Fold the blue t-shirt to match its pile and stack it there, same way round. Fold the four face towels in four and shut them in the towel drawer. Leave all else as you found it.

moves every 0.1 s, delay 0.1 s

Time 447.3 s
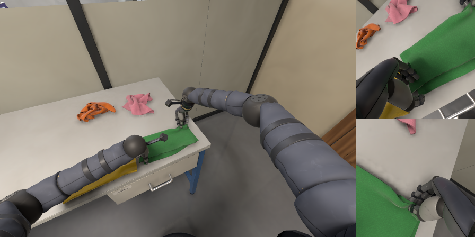C545 R506651386507592463463537585002t517540624i524558626m504557626r488551622l473553610e560569326 L464650336509599489540486410036t514479624i521428625m504428625r487427622l473426610e402606273 E490545

L500501500
L500502499
L500503499
L500504499
L501504499
L501503499
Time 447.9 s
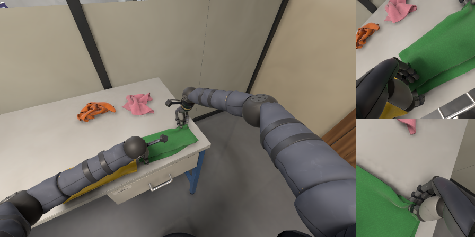C545 R506651386507592463463537585002t517540624i524558626m504557626r488551622l473553610e560569326 L464651335509599489540486410036t514479624i521428625m504428625r487427622l473426610e403606273 E490545

L502502498
L503502498
L504501497
L504501497
L504501497
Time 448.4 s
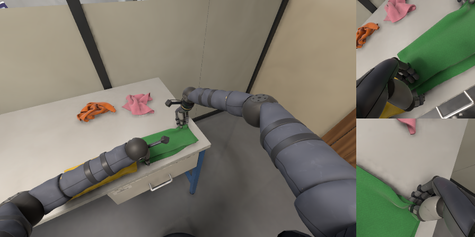C545 R506651386507592463463537585002t517540624i524558626m504557626r488551622l473553610e560569326 L466652334509599489540487410036t514479624i521428625m504428625r487427622l473426610e403607273 E490545

L504501497i501500501m500499501
L504501497
L504501497
L504501497
L504501497
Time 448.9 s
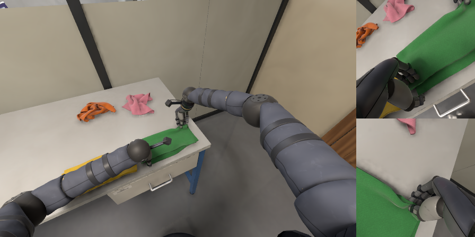C545 R506651386507592463463537585002t517540624i524558626m504557626r488551622l473553610e560569326 L468652333509599489540487409036t514479624i521427626m504427626r487427622l473426610e404608273 E490545

L504502497
L503502497i500500499m499500500
L502501497
hold
Li500501500
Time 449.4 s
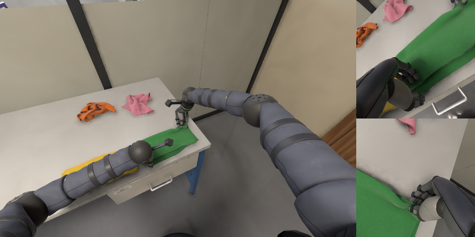C545 R506651386507592463463537585002t517540624i524558626m504557626r488551622l473553610e559569326 L469652332509599489540487409036t514479624i521427625m504428625r487427622l473426610e405608273 E490545

hold
Ll500499500
L500498500
L500495500500500501500t501501500i500499500m500499500r500499500l500499500
L500492499501501502500
L498489499503502503500t500504500i500496500m501495500r500496500l500496500e496494504
L493489499506504504500t500504500
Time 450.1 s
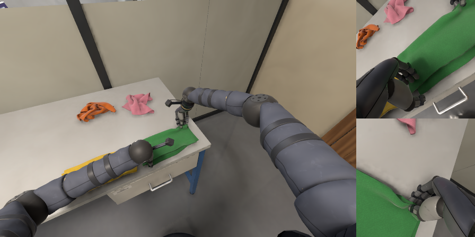C545 R506651386507592463463537585002t517540624i524558626m504557626r488551622l473553610e560569326 L469649331507599490540488409038t515480624i521427625m504427625r487426622l473425610e405608273 E490545

L489492499508506505500t500504500i500496500r500496500l500496500
L488496500508506504500t500503500i500497500m500498500r500497500l500497500
L489498501508505503500t500503500i500497500m500498500r500497500l500497500
L491499500506504502500
L494500500504502502500
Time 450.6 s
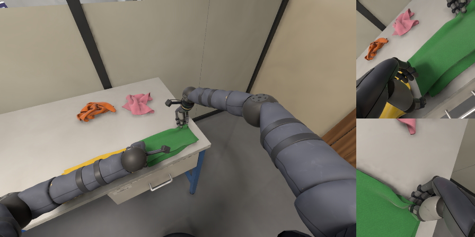C545 R506651386507592463463537585002t517540624i524558626m504557626r488551622l473553610e560569326 L463646332499600504531504405049t515485624i521421625m504421626r487420622l473418610e399604271 E490545

L497500500502501501500
hold
hold
hold
L500504500501499500500t500499500i500501500m500501500r500501500l500501499
L499507500503499501500i499500500r500502500l500502499
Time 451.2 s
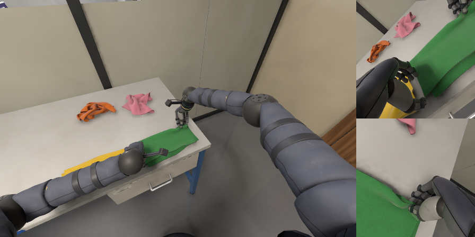C545 R506651386507592463463537585002t517540624i524558626m504557626r488551622l473553610e560569326 L462646332498600507529507405050t515486624i521421625m504421626r487420622l473418610e397604269 E490545

L499508500504499501500t501494500i500502500m500502500
L499508501504498501500t500498500i500503500m500502500r500502500l500502500
L499508501504498501500t500495500
L500508500503499501500t500501500
L500507500502499501500t500501500
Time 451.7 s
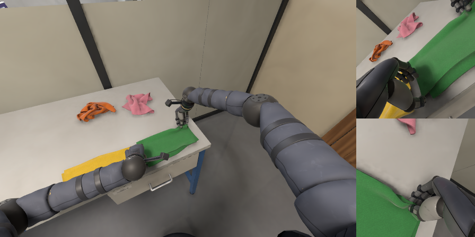C545 R506651386507592463463537585002t517540624i524558626m504557626r488551622l473553610e560569326 L461650333496599513532514406044t515482624i521423625m504423626r487422622l473421609e398606267 E490545

L500504500
L499503500
L500504500
L500504500
L500504500r500503500l500502500e499498501
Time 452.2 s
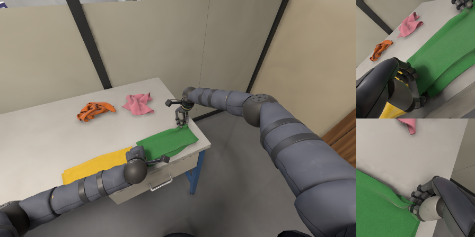C545 R506651386507592463463537585002t517540624i524558626m504557626r488551622l473553610e560569326 L461653333495599515533516407044t515483624i521424625m504423626r487423622l473421609e398608267 E490545

Lt501496500i500502500m500502500r500507500l500506500
L499505501501500501500t501491499i500505499m500503499
L499505502t502483497i500509499m500505499
L498504502501500501500t503474494i500513498m500507498r500502500l500502500
L499503503502500501500t502477493i500512497m500508498r500503500l500503500
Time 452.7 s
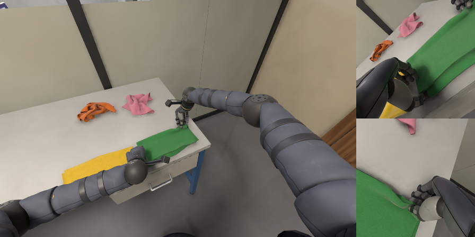C545 R506651386507593463463537585002t517540624i524558626m504557626r488551622l473553610e559569326 L461653333495599516533516407032t515474623i521429625m504427625r487429622l473427609e398607267 E490545

L499501502t501488496i500509498m500507499r500505500l500505500
L500500501501500500500t500500501i500504500r500506500l500506500
L499500501502500500500t499506504i500501501m500502501r500505500l500505500
Lt499508504i500500501r500504500l500504500
L499500501501500501500r500503500l500503500
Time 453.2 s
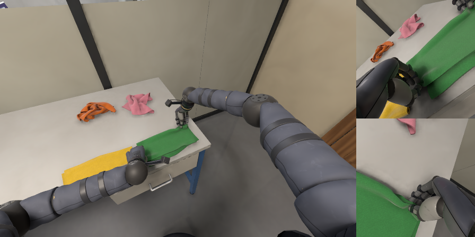C545 R506651386507592463463537585002t517540624i524558626m504557626r488551622l473553610e559569326 L461654334494598519532520407006t516458620i521439623m504436624r487436622l472434609e398608267 E490545

L500500502501500501500t500505502i500498501m500500501r500501500l500501500
L500500502t500506502i500497501r500498500l500498500
L499501502501500500500t500507502i500497501m500499501r500496500l500497500
L499501502502500501500t500505501i500497501r500499500l500499500
Lt500499500i500501500m500501500r500504500l500504500
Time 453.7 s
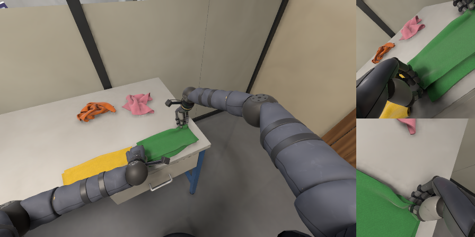C545 R506651386507592463463537585002t517540624i524558626m504557626r488551622l473553610e559569326 L460653335493598521532522408015t515466623i521437625m504436625r487436622l472434609e398608267 E490545

L500502501501500500500t500493498i500503499m500502499
L499502502501500500500t501487496i500507498m500504498
L499501502501500501500t502481493i499510497m500505498
L500500501502500501500t503479491i499512496m500506498
Lt502483492r500501500l500501500
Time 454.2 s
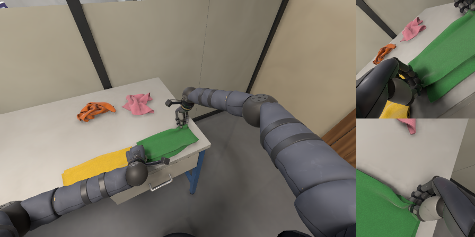C545 R506651386507592463463537585002t517540624i524558626m504557626r488551622l473553610e560569326 L460654336492597523532524408001t516456620i521441624m504439623r487440622l472438609e399608266 E490545

L500500500502500500500t503485493i500512496m500504499r500502500l500502500
L499499501502500501500r500502500l500502500
L499499501502500501500t503488494i499512495m500504499r500502500l500502500
L500499501502500501500i499513495m500504499r500502500l500502500
L500500501502500501500t503488494m500504499r500502500l500502500
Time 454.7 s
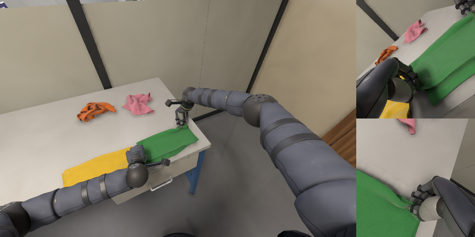C545 R506651386507592463463537585002t517540624i524558626m504557626r488551622l473553610e560569326 L460653337491596527532528409000t515448618i521442624m504444623r487442622l472440609e399608266 E490545

L500499501502500500500t503487494i499514495m500504499l500502500
Li499514495r500502500
L500499500501500500500t503486493m500505499l500502500
Li499515494r500502500
L500499500i499515494
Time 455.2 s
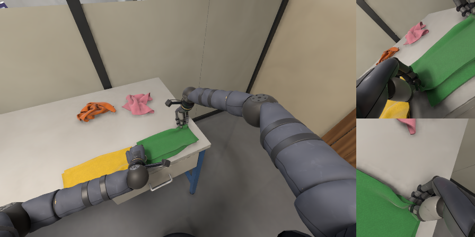C545 R506651386507592463463537585002t517540624i524558626m504557626r488551622l473553610e560569326 L460653337490595529532531410000t515448618i521443624m504445623r487445622l472443609e399609266 E490545

Lt504485492i499516494m501505498l500501500
Lr500501500
Ll500501500
Lm500505498r500501500l500501500
Lt500511506i499502501m500500502r500504500l500503500
Lt500509506i499504501m500502502r500506500l500505500
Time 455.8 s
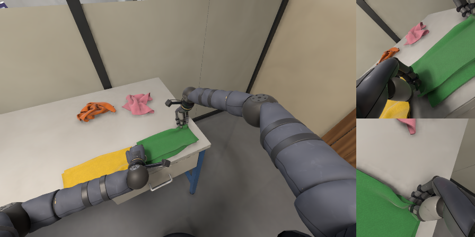C545 R506651386507592463463537585002t517540624i524558626m504557626r488551622l473553610e560569326 L460653337490595529532531410000t515448619i522443625m504446624r487447622l472446609e399608266 E490545

Lt500507505i500506500m500503501l500505500
Lt500500501i500509498m500506499
Lt500497500i500509498m500506499
L500500500t501492497i499508497m500503498
Lt502479491i498514495m501505497
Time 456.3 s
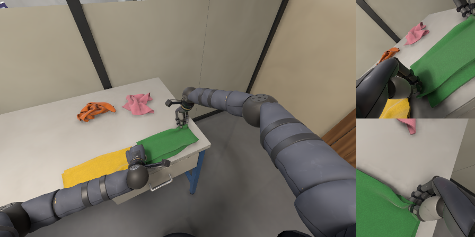C545 R506651386507592463463537585002t517540624i524558626m504557626r488551622l473553610e560569326 L460653337490595530532531410000t515456625i522447626m504450626r487453622l472451609e399608266 E490545

Lt504466483i497521490m501510494
Lt505467484i497522490m501511495
hold
hold
hold
hold
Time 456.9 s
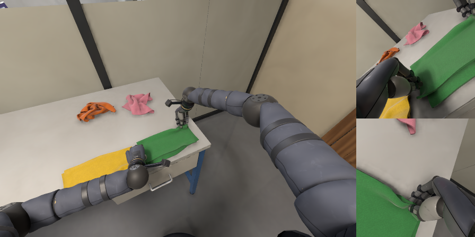C545 R506651386507592463463537585002t517540624i524558626m504557626r488551622l473553610e560569326 L460653337490595529532531410000t514450624i523448626m504450626r487453622l472451609e399608266 E490545

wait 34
L500498500498500500500i496520491
L500496500497500499500t504479490i497516493m500508496r500499500l500499500
L500495501497500499500t502500498i498503498m500498498r500493500l500493500
L500495501496500499500t501506500i499502499m500499499r500495500l500496500
L500495500496500499500t502511500i499492500m501493499r500489500l500491500
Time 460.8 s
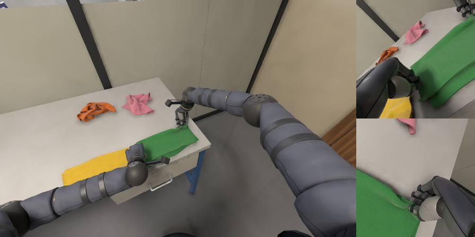C545 R506651386507592463463537585002t517540624i524558626m504557626r488551622l473553610e560569326 L460651337491596525532527409000t514452623i523447626m504448625r487449622l472447609e398608267 E490545

L500495500497500499500t501508501i499498499m500497500r500496500l500496500
L499497501497500499500t501514501i499488501m500490501r500490500l500492500
L499498501497500499500t500506501i499497500m500496501r500497500l500496500
L499499501497500499500t500510500i499491499m500490500r500492500l500492500
L500499501498500499500t500503500i500499499m500498500r500498500l501496500
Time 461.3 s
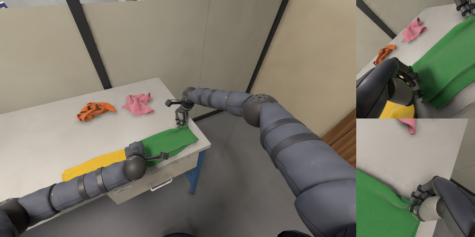C545 R506651386507592463463537585002t517540624i524558626m504557626r488551622l473553610e560569326 L460649337493598519532521408012t515467625i521439626m504440626r487439622l472438609e398606268 E490545

L500499500498500499500t500509500i500492500m500492500r500491500l500491500
L500499500497500499500t500503500i500497500m500497500r500496500l500496500e498496504
Re498497501 L499499500497500499500t500508500i500492500m500492500r500492500l500491500
L499499501498500499500t500502500i500498500m500498500r500498500l500497500
L500499501498500499500t500508500i500493500m500492500r500493500l500492500
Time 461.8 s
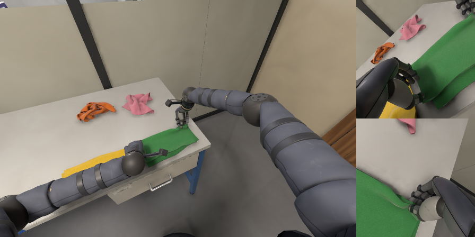C545 R506651386507592463463537585002t517540624i524558626m504557626r488551622l473553610e559568326 L459649337495599515533516407031t515476624i521430625m504430626r487429622l472427609e398605269 E490545

L500499500497500499500t500503500i500497500m500497500r500497500l500498500
L500499500497500499500t500508500i500492500m500492500r500492500l500493500
L499499501498500499500t500503500i500497500m500498500r500498500l500498500
L499499501498500499500t500508500i500493500m500493500r500493500l500493500
R500500500 L500499501498500500500
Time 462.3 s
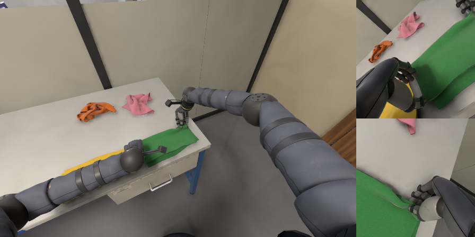C545 R506651386507592463463537585002t517540624i524558626m504557626r488551622l473553610e559568326 L459649338497599510533511406045t515483624i521423625m504423626r487422622l472420609e397604270 E490545

L500499500498500500500
hold
hold
hold
L500503501
L499505502
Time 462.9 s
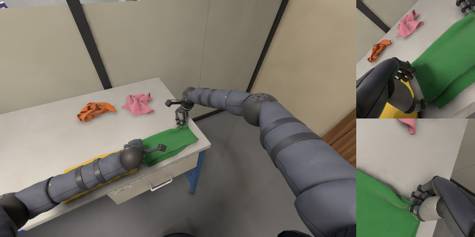C545 R506651386507592463463537585002t517540624i524558626m504557626r488551622l473553610e559568326 L459648338497600508533509406055t515489624i521418625m504418626r487418622l472416609e398604270 E490545

L499506502
L499506502
L499506502501500500500
L499506502
L499507502
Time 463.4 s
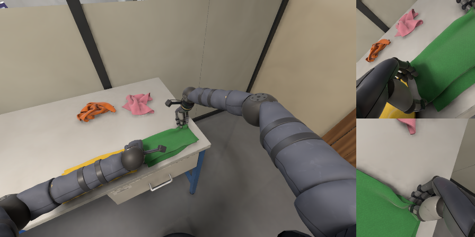C545 R506651386507592463463537585002t517540624i524558626m504557626r488551622l473553610e559568326 L459652339497600509533509406056t515489624i521418625m504418626r487418622l472416609e398605270 E490545

L499506502t500498500m500501500r500503500l500503500
L499504502i500502500m500502500r500502500l500501500
L498503502t501494500r500506500l500505500
L498503503501500501500t501485499i500506500m500503499
Lt502476497i500511499m500505499l500504500
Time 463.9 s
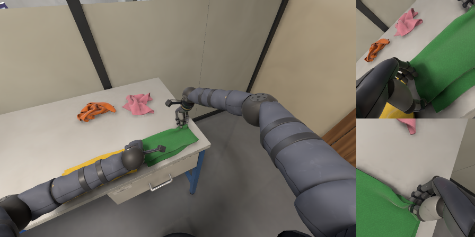C545 R506651386507593463463537585002t517540624i524558626m504557626r488551622l473553610e559568326 L458653340497600509533509406052t515487624i521420625m504420626r487422622l472420609e398605270 E490545

L499503502t503469492i499516497m500509498r500503500l500503500
L499502502501500500500t502478494i499514498m500510499r500506500l500506500
L499501502t500493498m500508499r500508500l500508500
L499501501501500501500t499503502i500503500m500504500r500507499l500507500
L499500502t499508503i500499500m500500501r500502500l500503500
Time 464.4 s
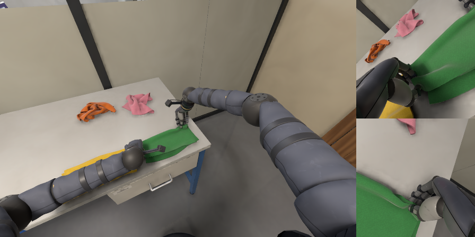C545 R506651386507592463463537585002t517540624i524558626m504557626r488551622l473553610e559568326 L458653341497599511533511406009t517458619i520436624m504432624r487431622l472429609e398605270 E490545

L499501502501500500500t499513504i501496501m500498501r500499500l500499500
L499500502t499515504i501494502m500498501r500497500l500497500
L499500502t499511503i501496502m500500501r500499500l500499500
L500501502501500501500t499508502
L500502502t499503501i500501500m500503500r500503500l500503500
